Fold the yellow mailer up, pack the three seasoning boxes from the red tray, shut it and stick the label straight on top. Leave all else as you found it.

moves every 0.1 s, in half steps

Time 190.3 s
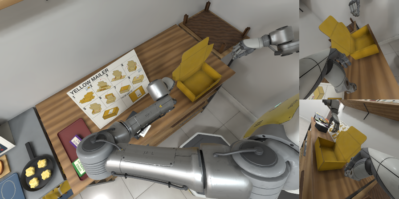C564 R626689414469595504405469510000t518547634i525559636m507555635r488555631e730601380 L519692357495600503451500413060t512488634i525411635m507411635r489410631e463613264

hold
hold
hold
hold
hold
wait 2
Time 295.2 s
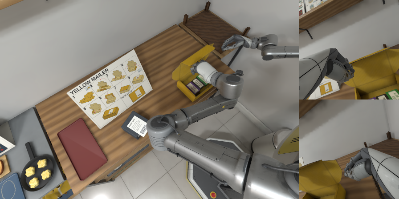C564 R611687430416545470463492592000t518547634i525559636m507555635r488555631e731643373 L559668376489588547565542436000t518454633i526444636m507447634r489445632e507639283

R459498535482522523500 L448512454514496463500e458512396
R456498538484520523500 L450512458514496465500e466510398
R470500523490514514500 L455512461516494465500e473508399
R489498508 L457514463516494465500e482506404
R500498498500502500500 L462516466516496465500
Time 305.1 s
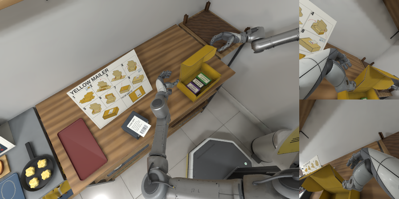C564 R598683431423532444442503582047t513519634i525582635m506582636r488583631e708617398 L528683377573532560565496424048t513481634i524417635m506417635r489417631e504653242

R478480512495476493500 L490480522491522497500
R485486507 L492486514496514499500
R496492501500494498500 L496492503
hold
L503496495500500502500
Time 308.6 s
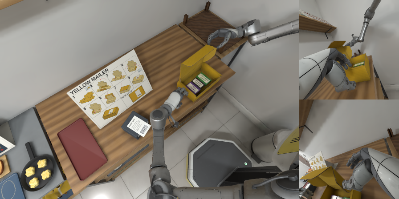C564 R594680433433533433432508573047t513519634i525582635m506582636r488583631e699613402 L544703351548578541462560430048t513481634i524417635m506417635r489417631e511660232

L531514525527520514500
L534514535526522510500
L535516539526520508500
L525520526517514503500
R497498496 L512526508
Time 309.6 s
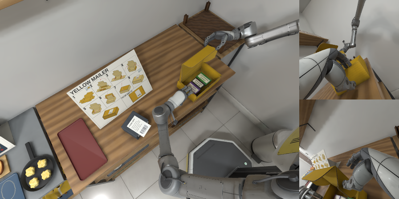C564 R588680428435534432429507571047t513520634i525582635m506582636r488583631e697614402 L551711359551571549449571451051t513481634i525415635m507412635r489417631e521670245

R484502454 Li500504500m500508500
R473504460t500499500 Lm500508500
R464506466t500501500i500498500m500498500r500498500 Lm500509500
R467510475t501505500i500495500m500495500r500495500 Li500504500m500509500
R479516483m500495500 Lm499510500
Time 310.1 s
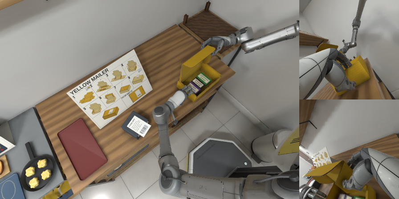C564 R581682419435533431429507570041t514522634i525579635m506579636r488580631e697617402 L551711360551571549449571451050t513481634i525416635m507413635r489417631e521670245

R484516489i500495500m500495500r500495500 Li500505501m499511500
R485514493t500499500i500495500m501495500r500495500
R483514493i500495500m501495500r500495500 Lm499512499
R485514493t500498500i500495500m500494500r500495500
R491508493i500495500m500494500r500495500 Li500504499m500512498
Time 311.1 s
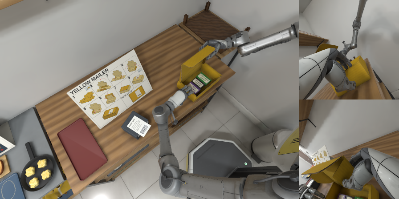C564 R578686417435533432429507570025t515526633i525567635m507567635r488566632e693622401 L551711360551570549449571451049t513482634i525418636m507415636r489417631e522670245

R493504497t503533490i498484494m499490496r500494498
R491508497t501523493i498485494m499491496r500493497 Lm499515497
R493512497t499515495i498485495m500490497r500497499
R495512497t498514495i498486495m500490497 Lm499516497
R495514497t498516494i498485495
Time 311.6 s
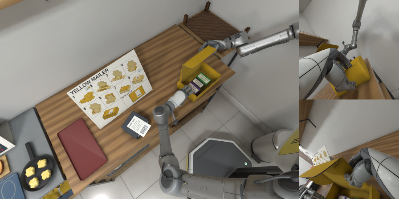C564 R576687417435533432429506570002t517540631i524558633m506559633r488560630e692623401 L552711360551570549449571451048t513482634i524419635m506416636r489417631e522670245

R494516499t498518494m500490497r500499500 Lm500516497
R494516499t502522492m500492498 Li500502500
R493516497t502522491
Rt502522491r500499500 Li501501500
R495516495t502522491 Lm500516496
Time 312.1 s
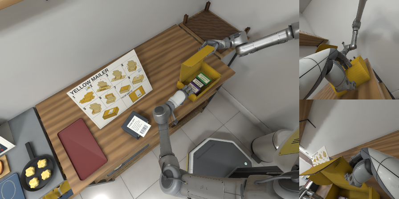C564 R576687418435533432429506571002t517540631i525558634m507558634r488559630e690623401 L552711360551570549449571451048t513481634i525419635m506416636r489417631e522670245

Rt502522491 Lm500517496
Rt502522491i497486494r500499500
Rt502522491 Li500501501
Rt502522491 Li500500501
Rt502521491r500499500
Rt502521491 Lm499518496
Rt502521491
Rt502521491r500499500
Rt502521491
Rt502521491r500498500
Rt502521491
Rt502521491 Li499500499m500519495
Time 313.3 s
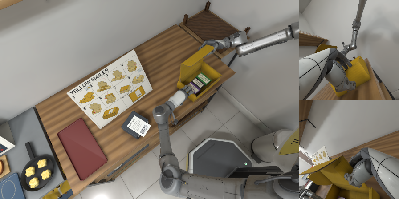C564 R575687419435533432429506571002t517540631i524558634m507558634r488557630e690623401 L552711360551570549449571451048t513481634i525418636m506416636r489417631e522670245

Rt502521491r501497499 L500514498496498503500
Rt502521491
Rt502521491 Li500499500
Rt502521491
Rt502521491
R498514490t501514495i499490496m499495498r500498499
R498512488t500503499i500498499m500499499r500499500 Li501500501
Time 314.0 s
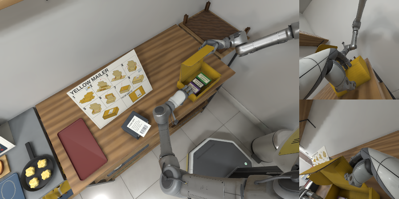C564 R575687418435533432429506571002t517540631i525558634m507558634r489557630e690623401 L552711360551570550449571451048t513481634i524417635m507417635r489417631e522670245

R500508488t500499500i500501500m500501500r500501500
R502506489 Lm500519496
R507502493i499501500m500501500r500501500
R511500496t500500499i500501500m500501500r500501500
R514500500t500497500i500504500m500503500r500503500
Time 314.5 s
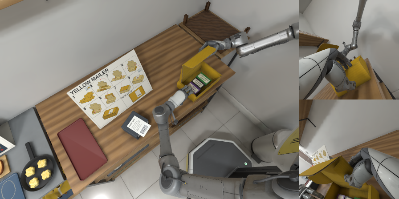C564 R577688417435533432429507570010t516536632i524562634m507562635r489561631e692623401 L551711360551570550449571451048t513481634i525417636m507417636r489417631e522670245

R519500503t499492501i500510501m500510500r500509500 Lm499519495
R521500506t498487501i500516500m499511499r500514499
R524500508t497482502i500515501m499515499r500520499
R526500512t497481500i500511500m499514500r500513500 Li500501499m499519495
R531498517t498491500m500509501r500508500
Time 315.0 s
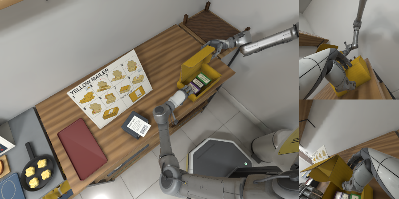C564 R583688420435533432429507570051t513514633i524581635m506581634r489582631e695622401 L552711360551570550449571451048t513481634i525417635m507417635r489417631e522670245

R536498522t500500501m500503501r500502501
R544498531t501505501 Li499501500m499519495
R542500533t501505500
R526498522t501504500
hold
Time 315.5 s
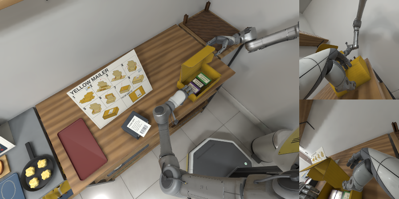C564 R592688426435533432429507570048t513518634i524582635m506582635r489584632e698619401 L552711360551570550449571451047t513481634i524418635m507418635r489417631e522670245

Rt500501500
hold
hold
R511502496513492502500 Lm499519496
R523502494525482504500 Li501501500
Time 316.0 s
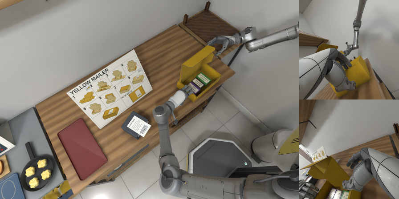C564 R593688426436535431428504569047t513519634i524582635m506582635r489584632e698619401 L552711360551570550449571452047t513481634i524418635m507418635r489417631e522670245

R529504493531478505500
R527504491531476505500
R527504489531476505500 Li500500501
R524502488531478505500
R522504488531478505500
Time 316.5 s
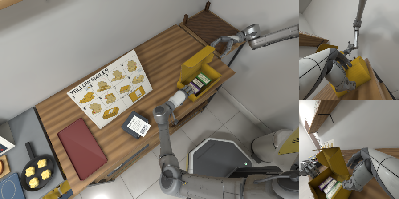C564 R601690424450554433415482549047t513519634i524582635m506582635r489584632e700618401 L552711360551570550449571452048t513481634i525418636m506417635r489417631e522670245

R520504486529478505500
R518504487529478505500
R516504485529476503500 Li500501499
R516504485531476503500
R516504485529478505500e500488502
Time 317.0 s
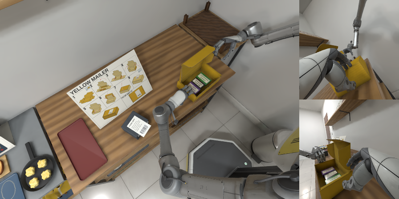C564 R606692421459569440409469526047t513519634i524582635m506582635r489584632e701616401 L552711360551570550449571452047t513481634i525418635m506418635r489417631e522670245

R516506485528478511500 Li499500500
R514508485525480518500
R511512484522480521500
R509516480520480523500
R505518479520480525500
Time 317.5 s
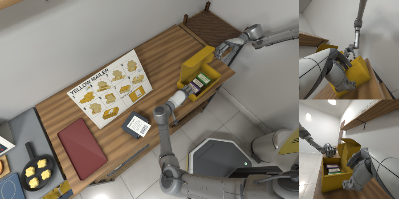C564 R610696417457575450413450498047t513519634i524582635m506582635r489584632e702620399 L552711360551570550449571452048t513481634i524417635m506418635r489417631e522670245

R502522475520480525500 Li501500500m500518495
R500522474520480525500
R496522474520480525500
R493524473522480525500
R491524473522480523500 L499512496
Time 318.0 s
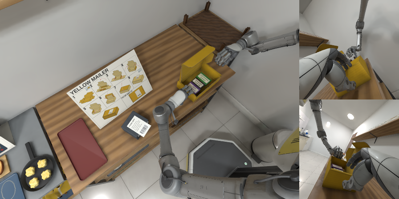C564 R609702411449574457430435472047t513519634i524582635m506582635r489584632e700629397 L552711360551570550449571452048t513481634i525417635m507418635r489417631e522670245

R491524471520480523500 L499500496
R489526471518482523500 L497484492494498503500
R492528479513488514500 L479468473486490500500
R496528489 L464460453475480496500m499501500
R499526492 L461464448472476491500m500487504
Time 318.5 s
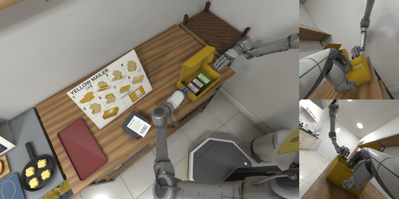C564 R607710407444572459442430457047t513519634i524582635m506582635r489584632e695637394 L546705354547576545455564438041t513481634i525417635m506432632r489417631e516665237

R499526494 L464472457473476486500m500485504
R500518498 L466480467473478484500m501489502
L467486473473478482500
R497512496502500498500m500495500 L466486479473480482500
Ri501497501m500494501 L467486485473480482500
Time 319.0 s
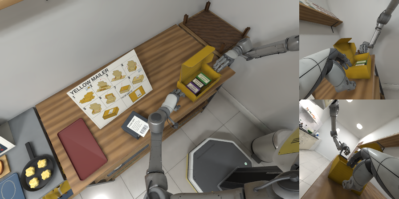C564 R607711407443571459443429458051t513519634i525585635m507587635r489584632e693640393 L539701347550579536476552418047t513481634i525417635m507418635r489417631e507654227

Rm500493501 L470488493473480484500
Ri500496500m500492501 L474488500473478482500e472464505
Rm499491500 L467476518480478477500e480476516
Ri500496499m499491500 L455468534487478474500
Ri500496500m499490500 L454466542493480471500
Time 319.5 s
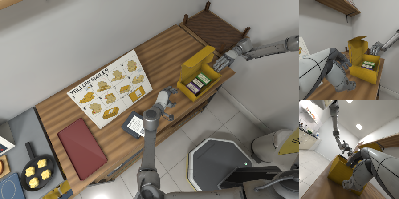C564 R607711407442570458444429458049t513519634i525583635m507586635r489584632e693640393 L529694351560574531504535407047t513481634i525417635m507418635r489417631e500646229

Rm499490500 L459468544493480469500
Rm499489500 L464470541493478469500
Ri499496499m499489499 L468472536493478471500
R497514494m499488499 L471476533491478469500
L477478532491478469500
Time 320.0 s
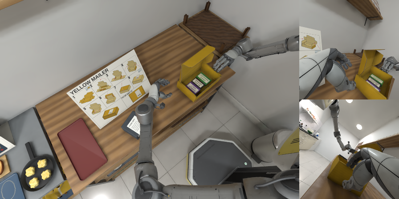C564 R607711407442570458444429458049t513519634i525582635m507585636r489584632e693640393 L521687360572559537528525407047t513481634i525417635m507418635r489417631e499645235

Rm499488499 L483482529493478471500
Rm499487499 L488486526493478471500
L494486523493478469500
L500488522491478469500
Ri500497500m499486498 L505492519491478471500
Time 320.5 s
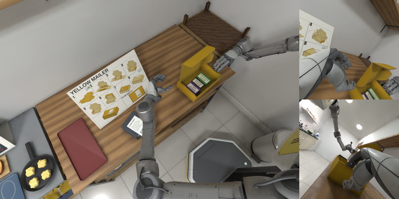C564 R607711407442570458444429458048t513519634i525582635m506585636r489584632e693640393 L519682368578540549552504414047t513481634i525417635m507418635r489417631e500646238

L516492520494480475500
Rm499485498 L538492534497488484500
L557490549
Rm500485498 L543492539
L519496515
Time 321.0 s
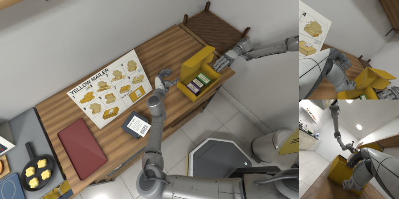C564 R607711407442570458444429458048t513519634i525582635m506585636r489584632e693640393 L528680377578533554558497418047t513481634i525417635m507418635r489417631e502649244

hold
Rm499484497
Ri500498500m499483497
hold
L506500509
L515500528
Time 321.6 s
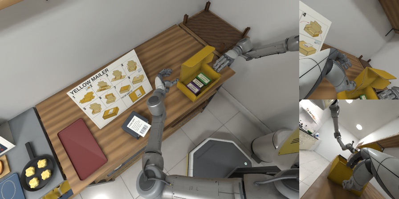C564 R607711407442570458444429458048t513519634i525582636m507584635r489584632e693640393 L528680377577533554558497418047t513481634i525417635m507418635r489417631e502649244

Rm499483497 L527500530
L541502513500500502500
Ri500499500m499482497 L547504500
L549502504
Rm499482496 L545502517
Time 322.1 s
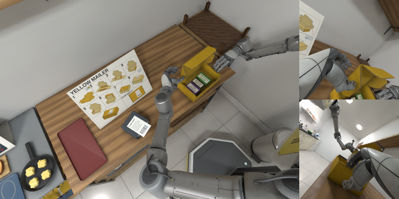C564 R607711407442570458444429458048t513519634i525582636m506584636r489584632e693640393 L538681381577534554558498418047t513481634i525417635m507418635r489417631e504652248

L541504527
Rm500482496 L531510529t500497500i500503500m500503500r500503500
L522516523t501495500i500505500m500505500r500505500
Rm499481496 L515516516i500505500r500505500
Ri500500499m499481496 L511516514t501496500i500505500m500505500r500505500
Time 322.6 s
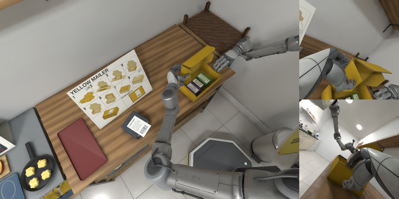C564 R607711407442570458444429458047t513519634i525582636m507584635r489584632e692640393 L545683387578534553557498418039t514478634i525422635m507422635r489422631e508656254

L509516515t500501500i500505500m500505500r500505500
L509516515i500499500m500505500r500505500
L509514515m500505500r500505500
Ri500500501 L506512511m500505500r500505500
Rm499480496 L504512510m500505500r500505500
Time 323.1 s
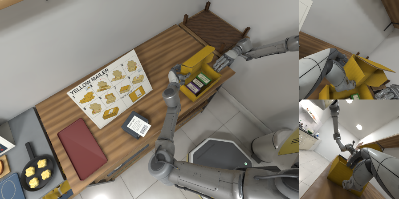C564 R607711407442570458444429458048t513519634i525582635m507584635r489584632e693640393 L547687390577534553557498418037t514480634i525422635m507429635r489430631e511659258

L503512508m500502500r500505500
L501508506t501491499i499505499r500501500
L499506504t501491499r500499500
Rm499480495 L497504505t501492499m500502499r500499500
L497502505t500494500i500503500m500504499r500501500
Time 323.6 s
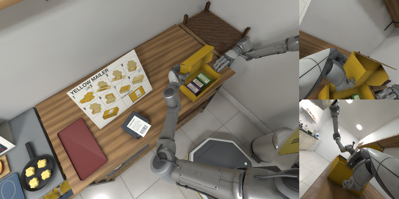C564 R607711407442570458444429458048t513519634i525582636m506584636r489584632e693640393 L547689392577534553557498418029t515474633i524426635m507431635r489432631e513660259

Rm500479495 L497500505t500495500i500503500m499505499
Lt500493499i500504500m499505499r500502500
Lt500491498i500505499m500506498r500503500
L498500500t500490498i500505499m500506498
Lt500490498i500505499m500507498r500502500
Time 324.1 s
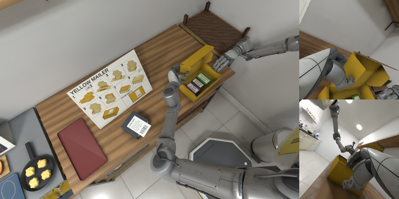C564 R607711407442570458444428458048t513519634i525582636m507584635r489584632e693640393 L547689393577534554558498418020t515469633i525432634m507435635r489435631e513660260

Rm499478495 Lt499490498i499505499m500507498r500502500
Lt499490498i499505499m500507498r500502500
Rm499478494 Lt499490498i499506499m500508498r500503500
Lt498490497i500506498m499508497
Lt498489497i500506499m499509497r500503500
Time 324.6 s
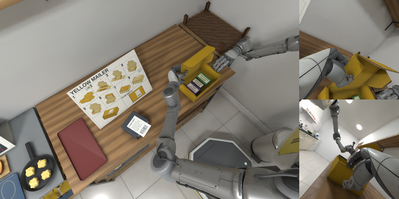C564 R607711407442570458444428458048t513519634i525582636m507584635r489584632e693640393 L547689393577534554558498418006t517462632i524438633m507440634r489439631e513660260

Ri500500499 Lt497489497i500506499m499509497r500503500
Lt497489497
Rm498477494 Lt497486495i499507498m500510496r500503500
Lt497484494i499508497m500511495r500504500
Ri500500501 Lt497482493i499509497r500505498
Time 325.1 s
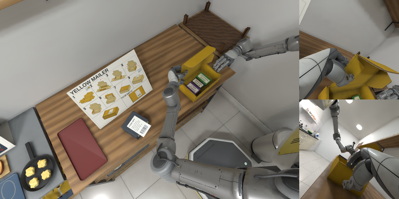C564 R607711406442570458444428458048t513519634i525582635m506583635r489584632e693640393 L547689393577534554558498418003t517461633i524441634m507442635r489442632e513660260

Lt497481493i499509497m499512495r500505498
Rm500477494 Lt497479492i498510497r500505498
Lt497477491i498510496m498513495
Lt498488496i499505498m499506497r500502499
L501496496t500499500i501499500m500500499r500499500
L503496493t500500499m501499499
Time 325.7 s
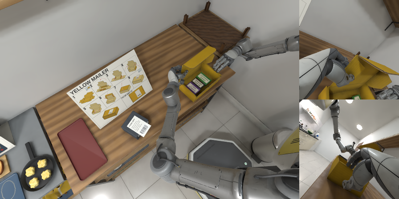C564 R607711406442570458444428458048t513519634i525582636m506583635r489584632e693640393 L547689392577534554558498418005t516463634i525441634m507441636r488442632e513660259

L503496491t500500499i500499500m500499500r500499500
L500496490t500500499i500499499m500500499
L498496486t500499500i500499499m500500499r500500499
L493498485t500503500i500495500m500496499r500495500
Rm500476494 L491500483t499508500i500489500m500488499r501490499
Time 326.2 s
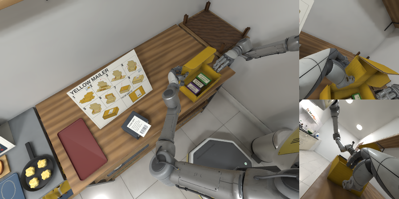C564 R607711406442570458444428458048t513519634i525582636m506583635r489584632e693640393 L546689389577534554558498418016t516468634i525435634m508435636r488436633e512660257

L486500480t498512500i500484501m500487498r501484498
L484498476t498515500i499482500m498483499r500484498
L481500475t497516500i499488501r500489500
L477500471t499509500i500496501m499494501r500494501
Ri499500499 L470500467t500500501i500501501
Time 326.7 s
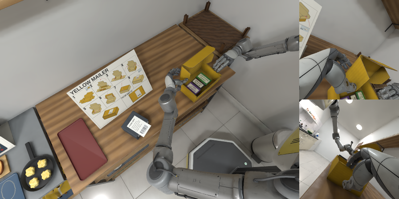C564 R607711407442570458444428458047t513519634i525582636m507583635r489584632e692640393 L541688383577534554558498418054t512487634i525416636m506417635r489418632e510659251

L456500459t501495500
L462500466t501495500
Ri500500501 L479498483
Ri501500501 L495498497t500498500
hold
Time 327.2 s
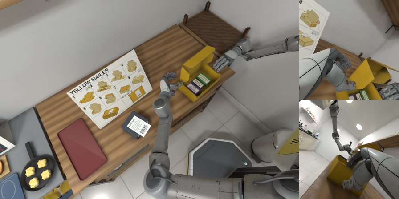C564 R607711406442570458444429458047t513519634i525583636m507582635r489584632e693640393 L535688377577534554558498418048t513481634i524417636m506417635r489417632e507656244

hold
hold
R502504498 L485468494490502512500t500499500i500503500m500502500r500502500
R502494498m498477494 L472436489480502524500t501496500i500506500m500505500r500506500
R505492503503492493500 L468422489476502528500i500506500m500505500
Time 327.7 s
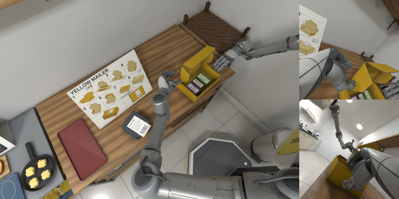C564 R606709406443571458444429458044t513519634i525582636m506576635r489584632e694639394 L532683376575543551557497418043t514480634i524420636m506419635r489420632e498644245

R508496509501486496500m499484494 L479428494476502528500t501496500i500506500m500505500r500506500
R503502506500488498500m501509502 L490436500475502531500t501496500m500505500
R502510500m501516505 L498444502475502531500e467324571
R499514496m501518505 L514448510473502529500t500499500m501500500e490338585
R502514498m501511502e483512493 L528452520470500527500t500497500i500503499m500501500e512338604
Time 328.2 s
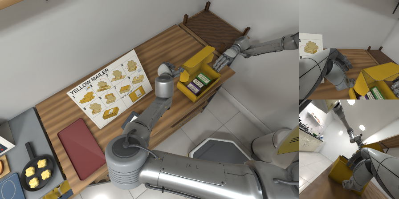C564 R607711408447572455446430454046t513519634i525585636m506578635r489584632e688640394 L530667377559572536558493419032t514474634i524427636m507425635r489426632e486600259

Re483508497 L542458533470500527500t500500501i501500500e536340626
R499508496m500504501 L551464546471500529500t500499500m499500500e560352640
Ri499494499m500503501 L557470551471500529500t500499500i500498500m499500500e583360642
Ri499493499m500504501 L559478551471500529500m501500500e598382635
Ri499491499 L559486549473500531500m501500500e607412626
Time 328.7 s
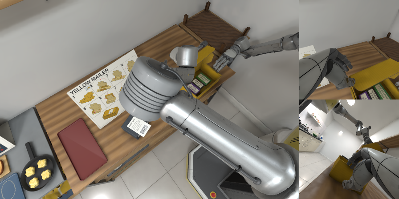C564 R608712408447571454446430454050t513519634i525588635m506581635r489584632e687641394 L543661388539591516561488422030t515473634i525426635m507426635r489426632e501565291

Ri499490499 L558492545475500533500
Ri499489499 L556498545477498534500
Ri499488499m500504501 L557500547479498534500e627466602
Ri499487499 L561506548479500534500e624494594
Ri499486499m500505502 L560510544481500532500
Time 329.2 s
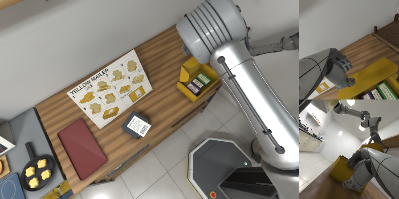C564 R608712408447571454446430454049t513519634i525587635m506581635r489584632e687641394 L554661399514599500565491424030t515472634i525426635m507426635r489426632e531553316

Ri499485499 L541508527488500522500
Ri499484498
Ri499483498m500505502
Ri499482497m500506501
Ri499482497
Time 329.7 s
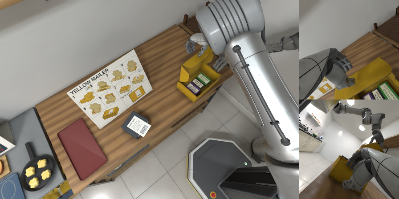C564 R607712408447571454446429454048t513519634i525586636m506580635r489584632e687640394 L559662402504600495565493425030t515472634i525426635m507426635r489426632e541553322

Ri499482497 L504500499
Ri499482497m500508502 L506500499
Ri499481497m500508502
Rm500508502 L502500498
Ri498480497
Ri498479496m500508502
hold
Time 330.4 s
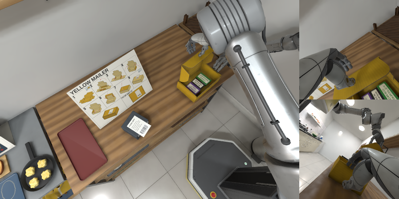C564 R607712408446571454446429454048t513519634i525585636m506581635r489584632e687641394 L560662402504600495565493425030t515472634i525426635m507426635r489426632e542554323

R499502494i498479496m500509502
R499490494i498478496
R497484492504504497500m501509502
R494484489502510500500i500503501m501501500
R498492488502512500500i501515503m500494499
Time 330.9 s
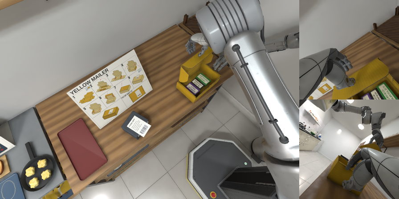C564 R607710407446572456444430455043t513519634i523566633m507590637r489584632e692637395 L560663403504600495565493425030t515472634i525426635m507426635r489426632e542554323

R498504490i501516502m500493498
R499512494i501509501
R499518496
R500516498
Rm499496500
